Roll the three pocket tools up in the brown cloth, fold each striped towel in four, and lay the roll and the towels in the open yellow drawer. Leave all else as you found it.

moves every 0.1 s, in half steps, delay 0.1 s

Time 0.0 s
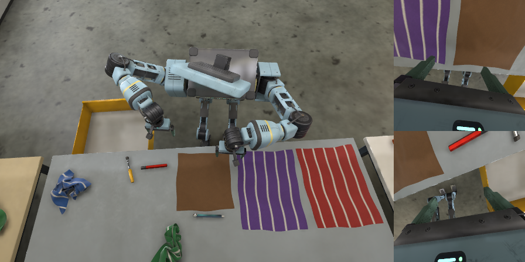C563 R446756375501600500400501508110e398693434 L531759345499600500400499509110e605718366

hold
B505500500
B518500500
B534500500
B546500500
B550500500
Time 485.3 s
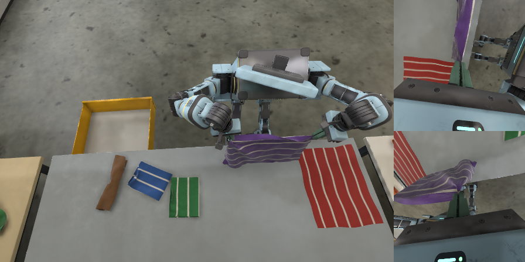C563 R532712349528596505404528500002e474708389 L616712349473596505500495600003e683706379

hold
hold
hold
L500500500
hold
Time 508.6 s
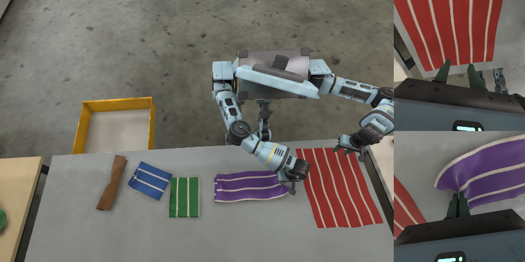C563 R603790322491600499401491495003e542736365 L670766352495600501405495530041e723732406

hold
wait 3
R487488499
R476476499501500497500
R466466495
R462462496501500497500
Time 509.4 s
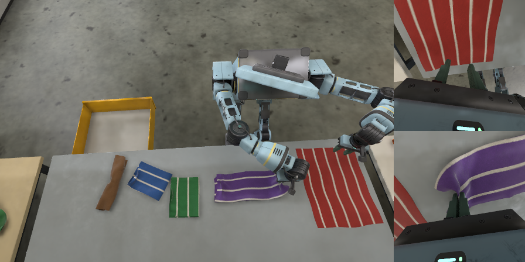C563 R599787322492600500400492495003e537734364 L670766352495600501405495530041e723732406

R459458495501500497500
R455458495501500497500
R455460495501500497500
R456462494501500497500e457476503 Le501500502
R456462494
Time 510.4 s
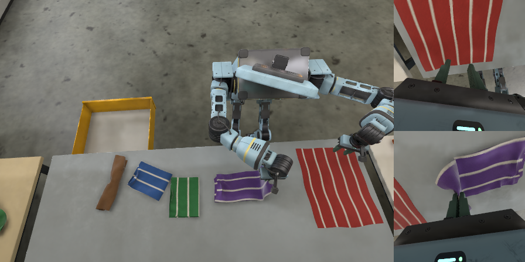C563 R576766319496600500400496495003e515723365 L670766352495600501405495530041e723732406

R456478494502500499500
R456486494
R455498495500500500500e465494508
R456510497499500503500
R457522496500500504500
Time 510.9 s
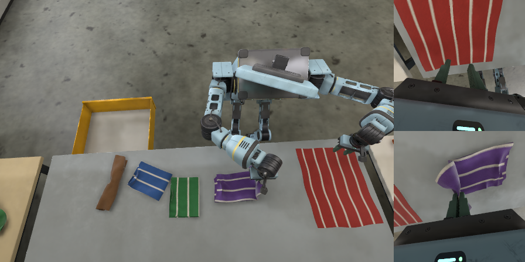C563 R564762317496600500400496495003e506722367 L670766352495600501405495530041e723732406

R457532496500500504500
R457540496
R457544496499500503500
R458548498500500504500
R460546497499500506500
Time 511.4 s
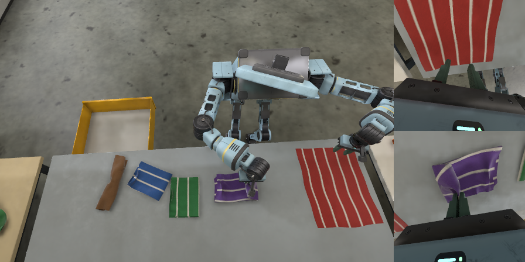C563 R552772316493600500400493495003e498728368 L670766352495600501405495530041e723732406

R460544497499500506500
R456540497500500504500e474514507
R453542496500500504500e471510511
R450542496500500504500
R448544497500500504500
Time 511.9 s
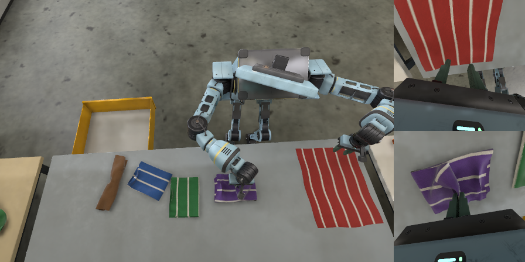C563 R540783315489599499401489495003e490732370 L670766352495600501405495530041e723732406

R450544496499500506500
R453540496499500506500
R460534497500500504500
R477520498
hold
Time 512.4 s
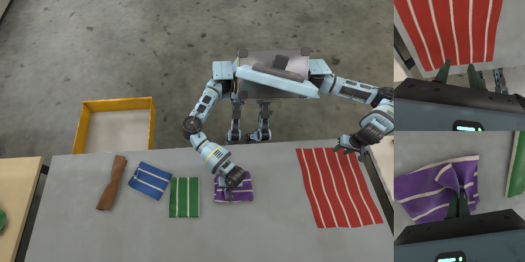C563 R529794314485599500401485495003e485737372 L670766352495600501405495530041e723732406

hold
hold
hold
R493506500499500503500
R488510500
R490510499499500503500
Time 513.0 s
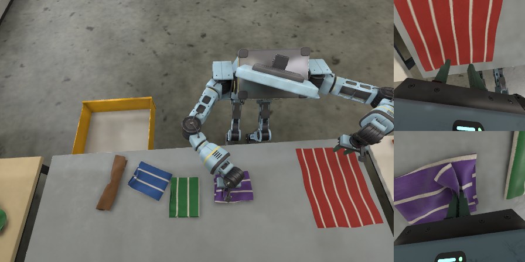C563 R528795314484599499401484495003e484737373 L670766352495600501405495530041e723732406

R496506500
R498502501
R497502499500500500510
R496500500501500502506
R496500500501500502504
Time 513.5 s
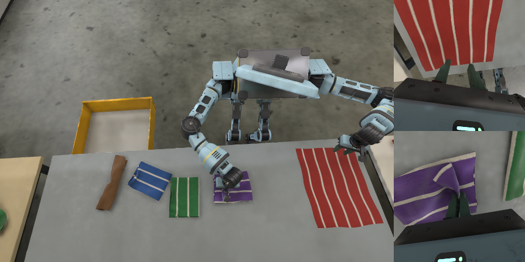C563 R526796314483599499402483495013e484738373 L670766352495600501405495530041e723732406

R497500499
R494500499499500503512
R493500500
R493498500499500503507
R492500498
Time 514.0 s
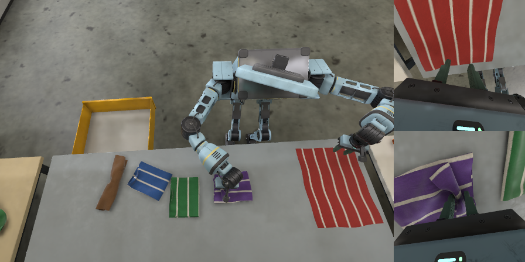C563 R525796314481598499402481495029e484738373 L670766352495600501405495530041e723732406

R492500498
R487500499499500503500
R483500499500500504497
R481500500501500506500
R478500499500500507494
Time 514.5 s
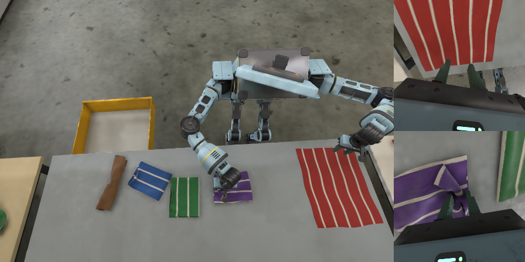C563 R521796313478598499402478495027e483738373 L670766352495600501405495530041e723732406

R477500498499500506500
R476500499500500504500
R477500498500500504500e495494503
R480498498500500504500e497492502
R484490501e493494504
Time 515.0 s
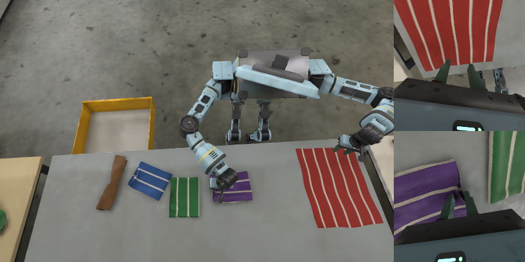C563 R515796313473596499404473495024e481737374 L670766352495600501405495530041e723732406

R484480501499500498500e490488506
R488472500500500496500
R493466500500500493505
R502462503501500490500
R513454506500500486508
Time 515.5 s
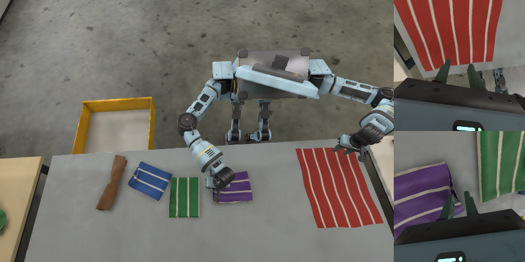C563 R512789313477597499403477495029e478733377 L670766352495600501405495530041e723732406

R521450511501500483500
R523450514500500481505
R523454514500500481500
R519462512501500483500
R511478507
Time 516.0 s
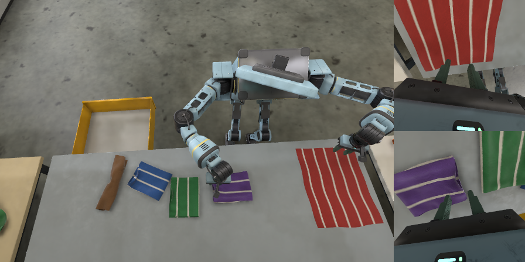C563 R518776316493600499400493495039e475730379 L670766352495600501405495530041e723732406

R504492502501500497500
hold
hold
B501500501
R500502500 B505504510
B514512525
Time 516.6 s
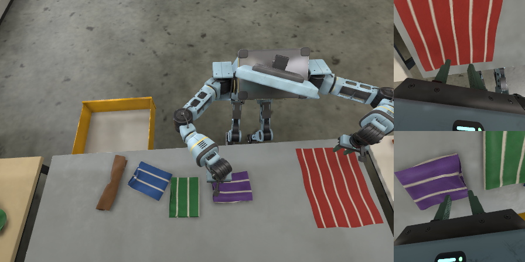C563 R519774316495600500400495495039e477730377 L670766352495600501405495530041e724732407

B523521543
B530527556
B533531563
B534531563
B530528557
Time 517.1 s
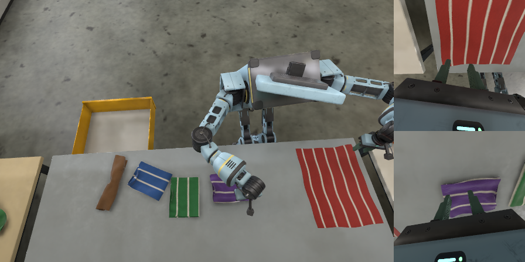C563 R562775293495600499403495476039e512730342 L704766356495600500401495512041e748732421

B524522546
B516515531
B507506513
hold
hold
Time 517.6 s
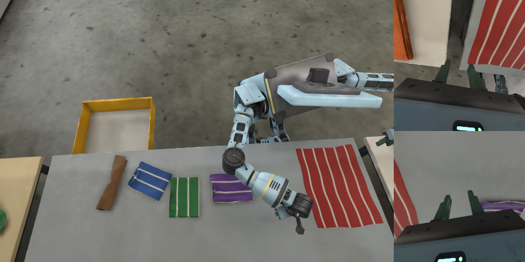C563 R592775281495600498407495464039e531730328 L726766362494600500400494499041e758732430

hold
hold
hold
hold
hold
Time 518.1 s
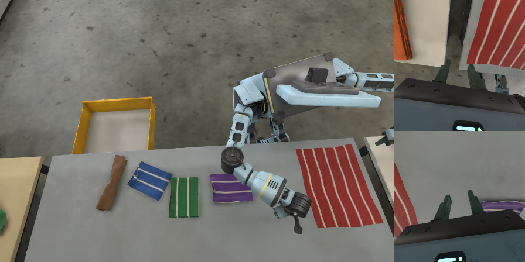C563 R591775282495600498407495465039e531730329 L725766362495600500400495500041e758732429

R511502498500488500500 L483504499500486500500
R519504497500478500500 L464508499502470499500
R526506496502472499500 L451510498502464499500
R528508496502472499500 L445512499502464499500
R533508496502472499500 L440514498502466499500
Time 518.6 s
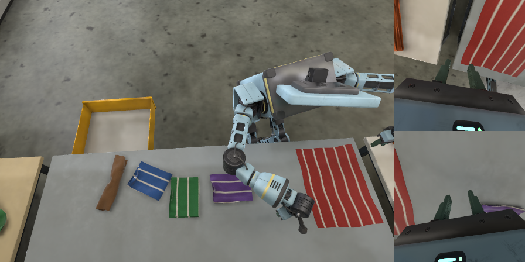C563 R595776281496600499414496450039e535731327 L717767361495600500402495479041e757731425

R536506494500472500500 L435514498499466498500
R539508494499472498500 L430516497499464498500e487486464
R542510495501474497500 L425516497500464500500
R541510493502474499500 L421516498502464499500
R542510492500472500500 L419518499502464499500
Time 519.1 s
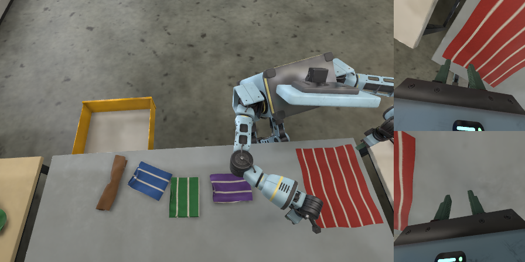C563 R606778280498600499429497430039e544732325 L698772361497600499414497448041e753728414

R545510493500472500500 L418518497500464500500
R545510493500472500500 L416518498500464500500e464486440
R543510494502474499500 L416518498500464500500e459484438
R543510494501474497500e542498500 L416518498500464500500e451484436
R545510493499472498500 L416518498500464500500e449486438
